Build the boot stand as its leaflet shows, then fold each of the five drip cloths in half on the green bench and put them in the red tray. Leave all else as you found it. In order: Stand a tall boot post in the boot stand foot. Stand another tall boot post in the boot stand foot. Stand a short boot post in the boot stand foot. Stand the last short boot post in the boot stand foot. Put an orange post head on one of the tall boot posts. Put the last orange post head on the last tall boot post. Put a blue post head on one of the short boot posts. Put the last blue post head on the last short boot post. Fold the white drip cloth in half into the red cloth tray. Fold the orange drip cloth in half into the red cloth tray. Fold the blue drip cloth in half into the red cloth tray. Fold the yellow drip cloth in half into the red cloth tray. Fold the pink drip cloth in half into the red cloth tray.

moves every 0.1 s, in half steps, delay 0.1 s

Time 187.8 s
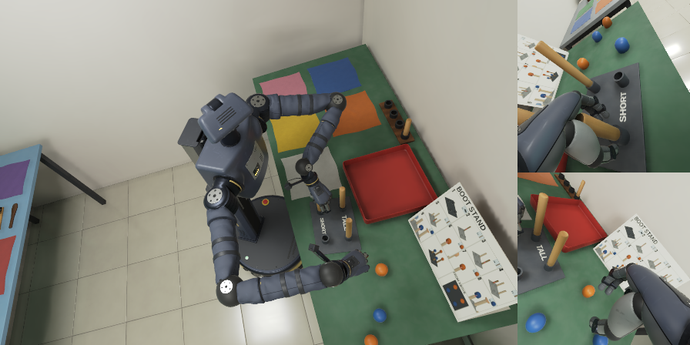C557 R520808327500600500581500558045t515517624i524577625m506577625r490540566l479539560e423764302 L497853408500600501445500584044t515483624i524424625m506424626r490460564l478461558e526786496

Ll500500501
Lr500500501
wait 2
L500494500
L500484500
L500472500
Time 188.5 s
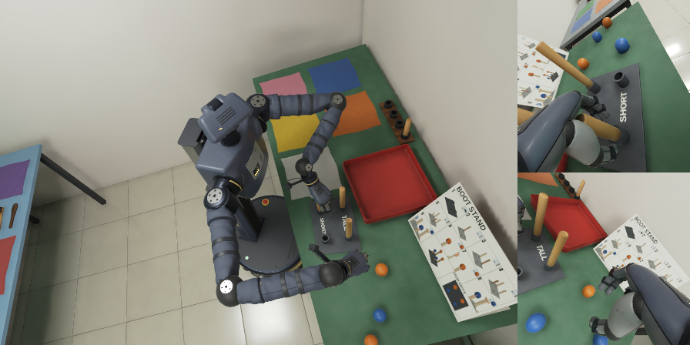C557 R520808327500600500581500558045t515517624i524577625m506577625r490540566l479539560e423764302 L497852408500600501445500584045t515483624i524424625m506424625r490460566l478461559e526786496

L500460500
L500448500
L500438500
L500426500
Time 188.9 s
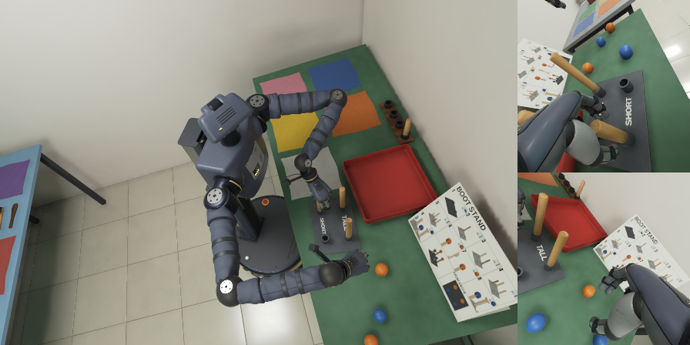C557 R520808327500600500581500558045t515517624i524577625m506577625r490540566l479539560e423764302 L497842408500600500445500584045t515483624i524424625m506424625r490460566l478461559e526781496

L500416500499502502500
L503406503
L507400511500500500500
L519414529500494500500
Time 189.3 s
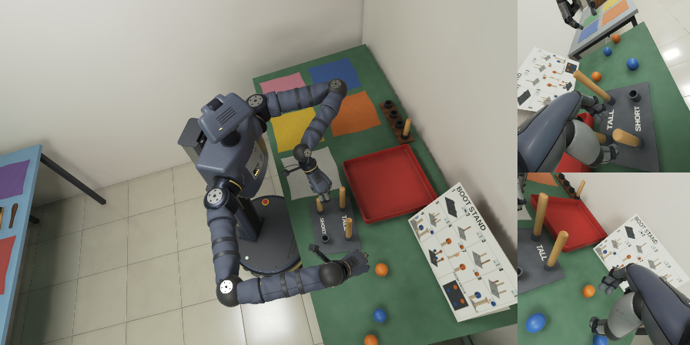C557 R520808327500600500581500558045t515517624i524577625m506577625r490540566l479539560e423764302 L497826408500600500446500584045t515483624i524424625m506423625r490460566l478461559e527769498

L540440553500488500500
L553466574500486500500
L560484585500484500500
L564494586500484500500
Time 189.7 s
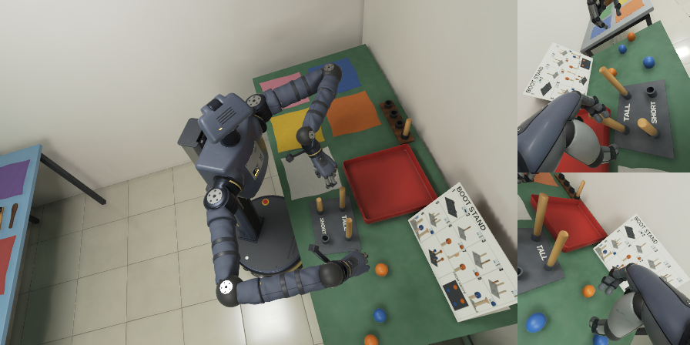C557 R519808327500600500581500558045t515517624i524577625m506577625r490540566l479539560e423764302 L505812418500600500440500580045t515483624i524424625m506423625r490460566l478461559e524761513

L567498583500482500500e453506602
L571502578500480500500e450506586
L575502573502480501500
L578504570502480501500
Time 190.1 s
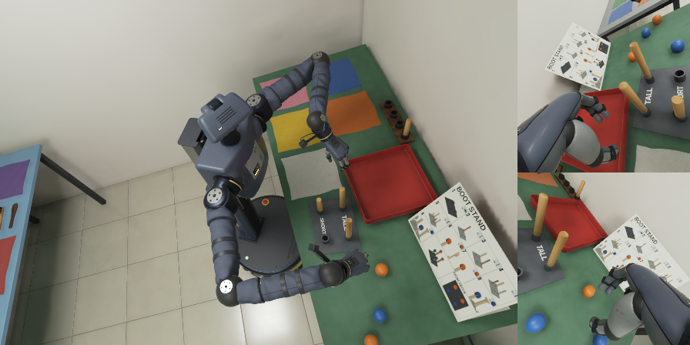C557 R519808328500600500581500558045t515517624i524577625m506577625r490540566l479539560e423764302 L521812438500600499429501570045t515483624i524424625m506423625r490460566l478461559e514763535

L583506568500478500500
L585508564500476500500
L586508560501476498500
L588508557501476498500
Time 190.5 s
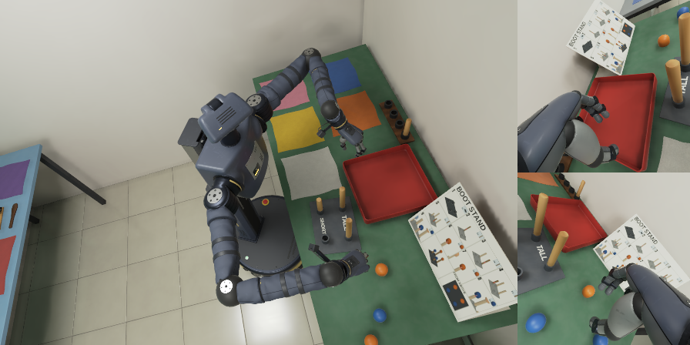C557 R520808328500600500581500558045t515517624i524577625m506577625r490540566l479539560e423764302 L536813451499600499419500559045t515483624i524424625m506423625r490460566l478461559e505766546

L590508555500476500500
L590508555500476500500
L590508557501476498500e497500503
L587508558501476498500e501496498
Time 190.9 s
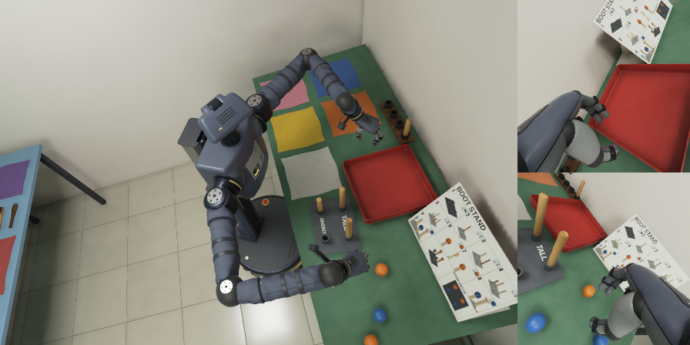C557 R520808328500600500581500558045t515517624i524577625m506577625r490540566l479539560e423764302 L556815463499600499410500544045t515483624i524424625m506423625r490460566l478461559e502767549

L588508557501476498500
L588508555501476498500
L588508555500476500500
L588508557500476500500
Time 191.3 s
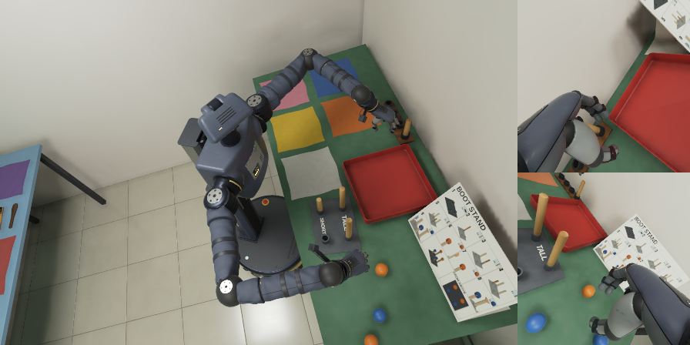C557 R520808328500600500581500558045t515517624i524577625m506577625r490540566l479539560e423764302 L577817477500600500403500525045t515483624i524424625m506423625r490460566l478461559e503767548

L590510557501476498500
L590510557501476498500
L588508557501476498500
L582522550501478498500
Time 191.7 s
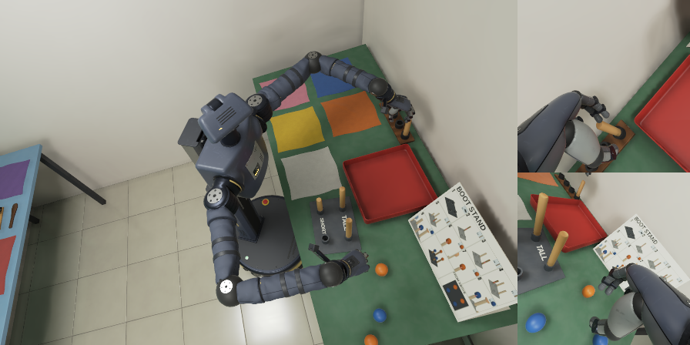C557 R520808328500600500581500558045t515517624i524577625m506577625r490540566l479539560e423764302 L596819490499600499400499508045t515483624i524424625m506423625r490460566l478461559e508768543

L570544541501480498500
L547568528501486498500
L521584512
L504586501e506528489
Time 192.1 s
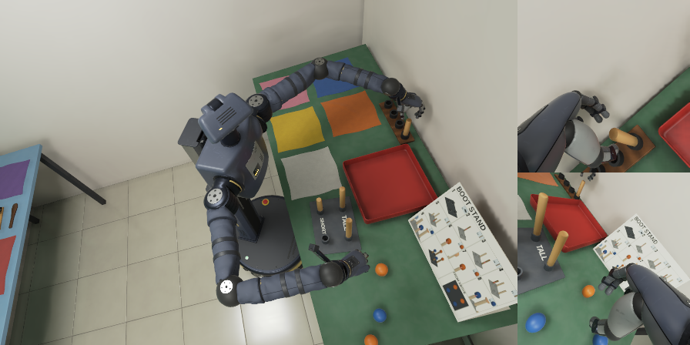C557 R520808327500600500581500558045t515517624i524577625m506577625r490540566l479539560e423764302 L609830498500600500400500495045t515483624i524424625m506423625r490460566l478461559e513772536

L498578499e506520489
L500564500e504520491
L500552500
L498542499
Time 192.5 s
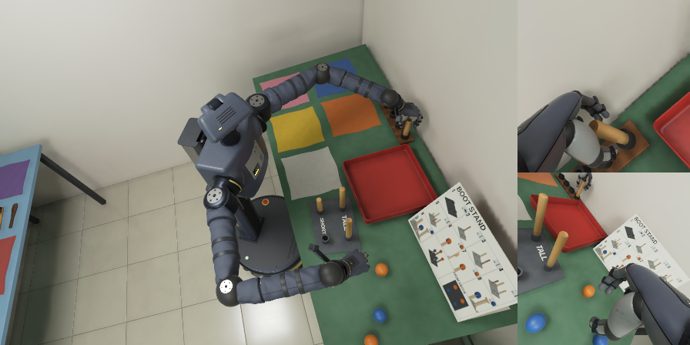C557 R520807328500600500581500558045t515517624i524577625m506577625r490540566l479539560e423764302 L609844498500600500400500496045t515483624i524424625m506423625r490460566l478461559e515777533

L500530500
L500518500
hold
hold
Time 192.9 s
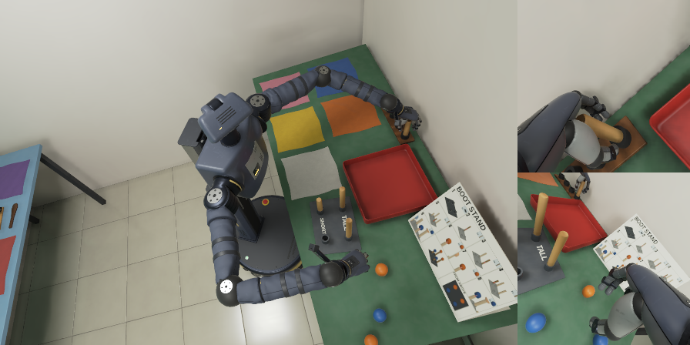C557 R520808328500600500581500558045t515517624i524577625m506577625r490540566l479539560e423764302 L609851498500600500400500496045t515483624i524424625m506423625r490460566l478461559e515780532

Lt500499500i500501500m500501500
Lt500495500i500505500m500505500
hold
Lt499495500i500505500m500505500
Lt499496500i500505500m500505500
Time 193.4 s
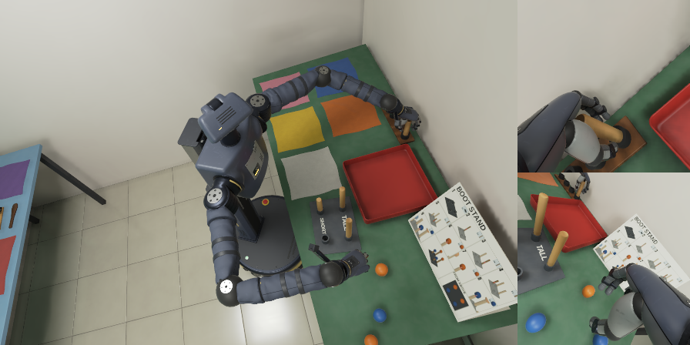C557 R520808328500600500581500558045t515517624i524577625m506577625r490540566l479539560e423764302 L609851498500600500400500496036t516479625i524428625m506428625r490460566l478461559e515780532

Lt500496500i500505500m500505500
Lt500496500i500505500m500505500
Lt500495500i500505500m500505500
Lt500495500i500505500m500505500
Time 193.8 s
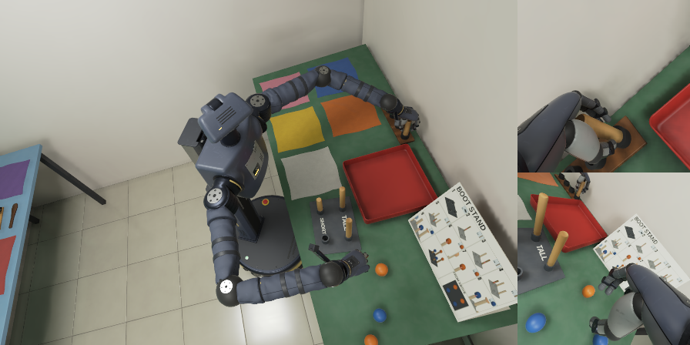C557 R520808328500600500581500558045t515517624i524577625m506577625r490540566l479539560e423764302 L609851498500600500400500496026t515475625i524434625m506434625r490460566l478461559e515780532

Lt500495500i500505500m500505500
Lt500495500i500505500m500505500
Lt500500499i500506500m500501500
Lt500494498i499502499m500503498
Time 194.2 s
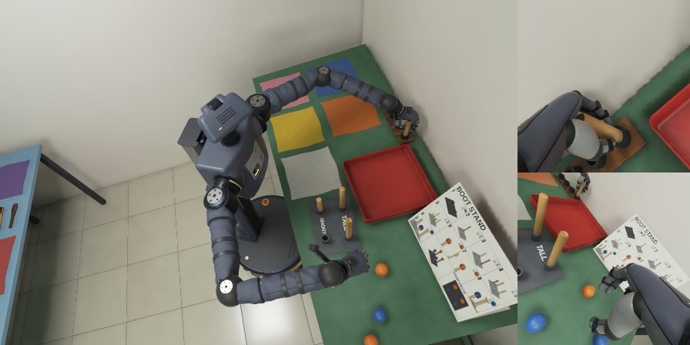C557 R520808328500600500581500558045t515517624i524577625m506577625r490540566l479539560e423764302 L609851498500600500400500496019t515472625i524439626m506438626r490460566l478461559e515780532

Lt501487496i499504498m500505497r500500498l501500498
Lt502480494i498506497m500508496r500500497
Li499508497l501499497
L498500499r500500497
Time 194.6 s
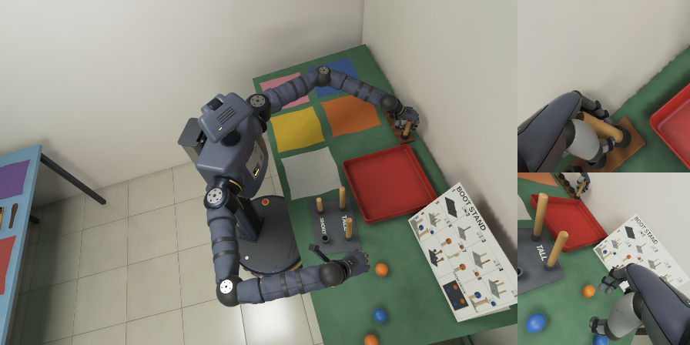C557 R520808328500600500581500558045t515517624i524577625m506577625r490540566l479539560e423764302 L609851498500600500400500496016t515470624i524439625m507438625r490460564l479461557e515780532

Lr500500497l501500498
Ll500500498
Lr500500497l500500498
L500494500
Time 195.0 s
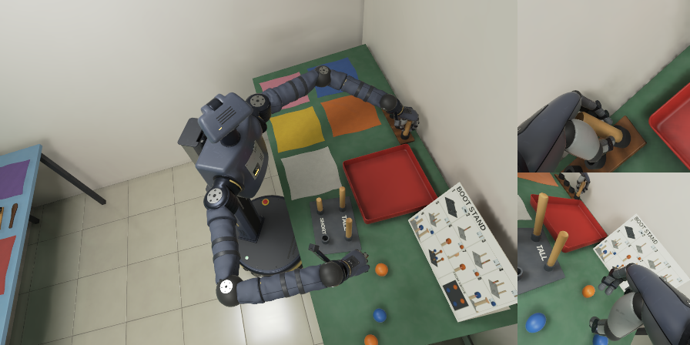C557 R520808328500600500581500558045t515517624i524577625m506577625r490540566l479539560e423764302 L609851498500600500400500496016t515470624i524439625m507438625r490460561l479460555e515780532

L500484500r500499497l500499498
L500472500
L500460500
L500448500r499499498l500499498
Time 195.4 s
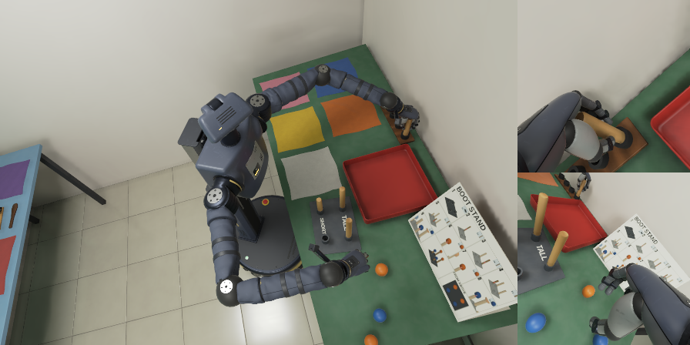C557 R520808328500600500581500558045t515517624i524577625m506577625r490540566l479539560e423764302 L609847498500600500400500496016t515470624i524440625m507438625r491459558l479459553e515779533

L500438500
L498428499
L497416497r500498499
L487412484500504500500
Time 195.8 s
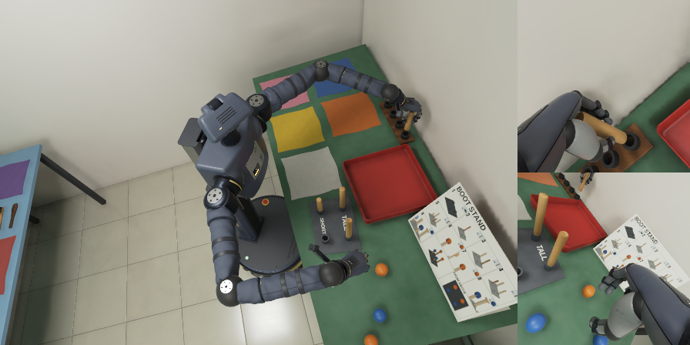C557 R520808328500600500581500558045t515517624i524577625m506577625r490540566l479539560e423764302 L609833498501600500400500495016t515470624i524440625m507438625r490458556l478458551e514774535

L473414470500508500500
L456428451500514500500
L445448436499518502500
L437464429501518503500
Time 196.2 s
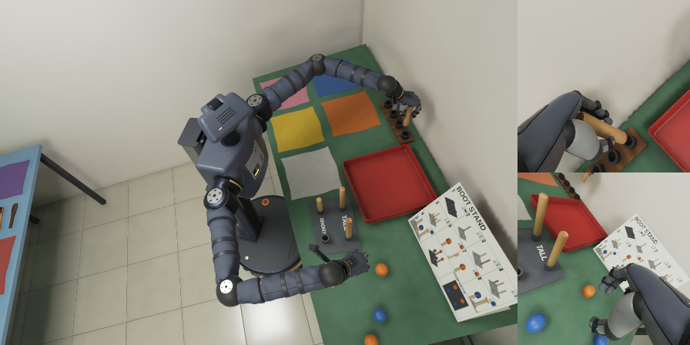C557 R520808328500600500581500558045t515517624i524577625m506577625r490540566l479539560e423764302 L602817490501600500400501503016t515470624i524440625m507438625r490457556l478458551e512768538

L434472426502520501500
L433474423500520500500e497486503
L433476423499520502500e501484496
L432474425499520502500e502482494
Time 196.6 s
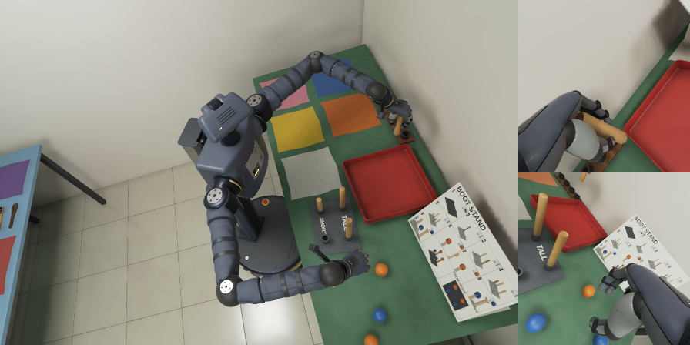C557 R520808328500600500581500558045t515517624i524577625m506577625r490540566l479539560e423764302 L590811476501600500401501516016t515470624i524440625m507438625r490457556l478458551e511765540

L432476425499520502500
L433474423499520502500
L435474424499520502500
L435474424500520500500
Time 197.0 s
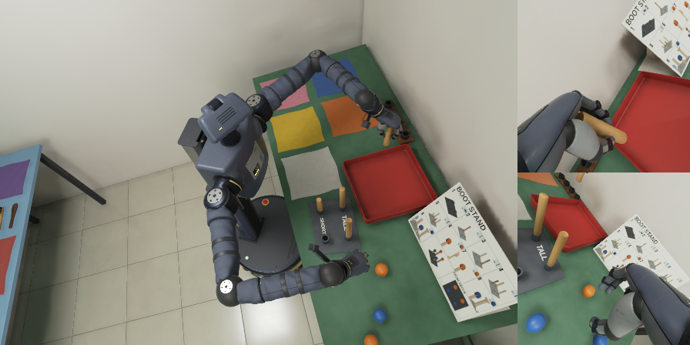C557 R520808328500600500581500558045t515517624i524577625m506577625r490540566l479539560e423764303 L573805457500600500405500532016t515470624i524440625m507438625r490457556l478458551e512762537

L432476425500520500500
L432476425500520500500
L435476424499520502500
L433478423499520502500
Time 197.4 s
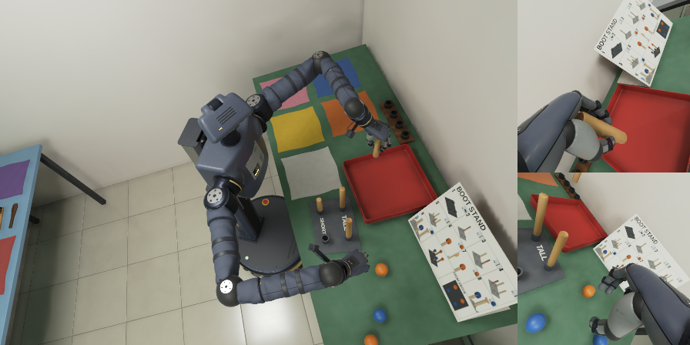C557 R520808328500600500581500558045t515517624i524577625m506577625r490540566l479539560e423764303 L559800441501600500411500545016t515470624i524440625m507438625r490457556l478458551e515759532

L433482423500520500500e520480454
L431484423500520500500e518474447
L430488424499520502500
L430490424499518502500
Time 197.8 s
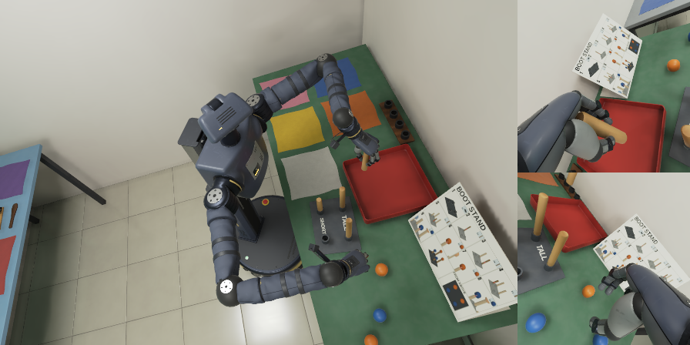C557 R520808328500600500581500558045t515517624i524577625m506577625r490540566l479539560e423764303 L545796424500600500418500558016t515470624i524440625m507438625r490457556l478458551e520755521

L433494423498518499500
L431496423498518499500
L431498423500518500500
L431498423500518500500
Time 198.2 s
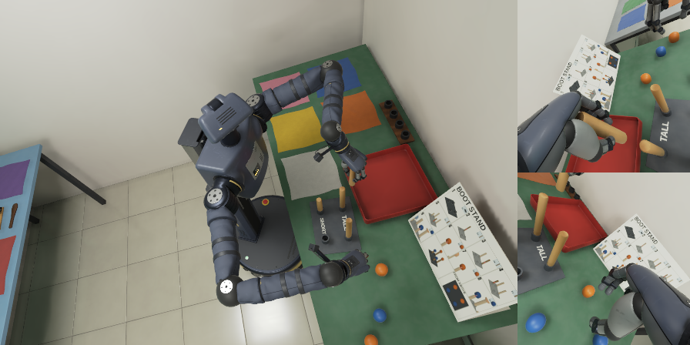C557 R520808328500600500581500558045t515517624i524577625m506577625r490540566l479539560e423764303 L530795408500600500427500568016t515470624i524440625m507438625r490457556l478458551e523752507

L430500424500518500500
L430500424499518502500
L431500423499518502500
L431502423498518499500
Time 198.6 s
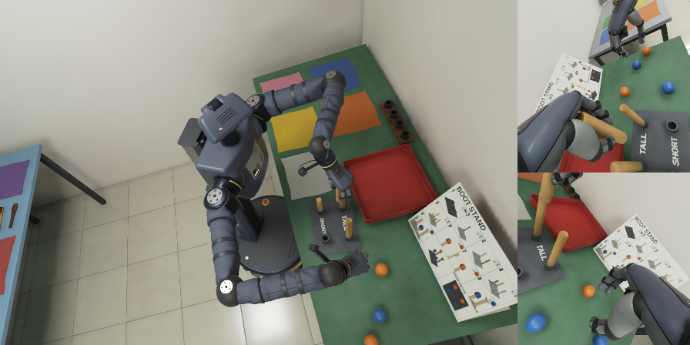C557 R520808327500600500581500558045t515517624i524577625m506577625r490540566l479539560e423764303 L517795393500600500436500576016t515470624i524440625m507438625r490457556l478458551e525750490

L432508425498518499500
L439530434500516500500
L453560448500514500500
L473584470
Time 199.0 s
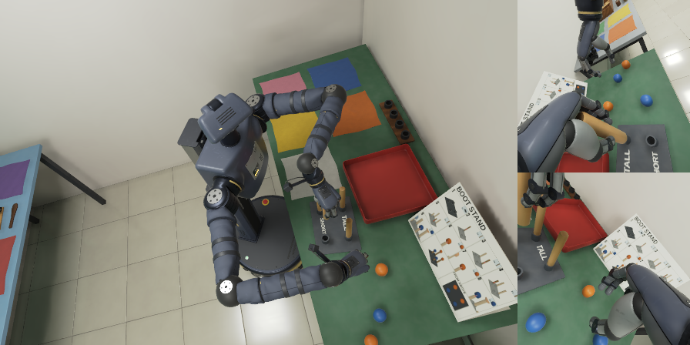C557 R519808327500600500581500558045t515517624i524577625m506577625r490540566l479539560e423764303 L502800376500600500447500585016t515470624i524440625m507438625r490457556l478458551e523750473

L489596489
L498598499497500501500t503483495i498508497
L499594502
L499586502
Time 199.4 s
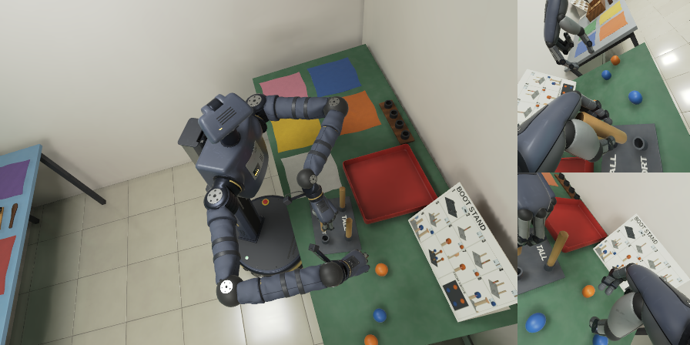C557 R520808328500600500581500558045t515517624i524577625m506577625r490540566l479539560e423764303 L499820373500600500449500586016t516470624i524439625m507438625r490457556l478458551e523761467

L498576499
L500562500
L501550503
L499540502t500483495m499508497
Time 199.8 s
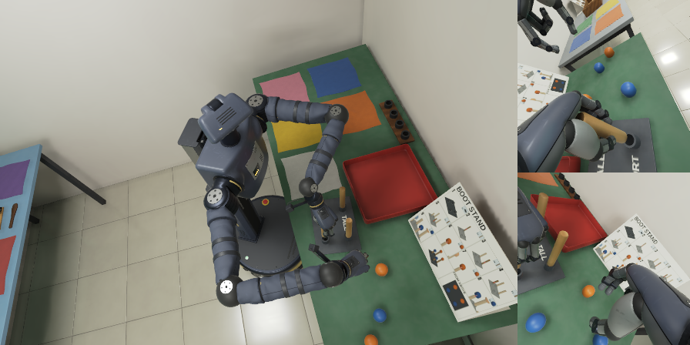C557 R520808327500600500581500558045t515517624i524577625m506577625r490540566l479539560e423764302 L499835373500600500449500586016t517470624i524439625m507439625r490457556l478458551e524771466

L500530500
L500516500
L500506500
hold
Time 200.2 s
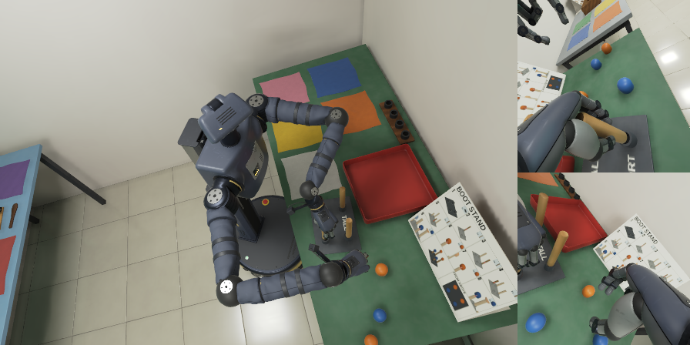C557 R520808327500600500581500558045t515517624i524577625m506577625r490540566l479539560e423764302 L499841373500600500449500586016t516470624i524439625m506438625r490457556l478458551e523775465

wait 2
L500500500
L500504500
L500506500
L500506500
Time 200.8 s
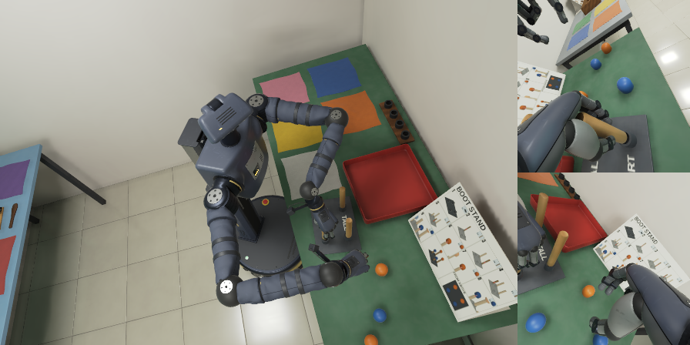C557 R520808327500600500581500558045t515517624i524577625m506577625r490540566l479539560e423764302 L499841373500600499449500586016t516470624i524439625m506438625r490457556l478458551e523775465

L500506500
L500506500
L500508500
L500508500
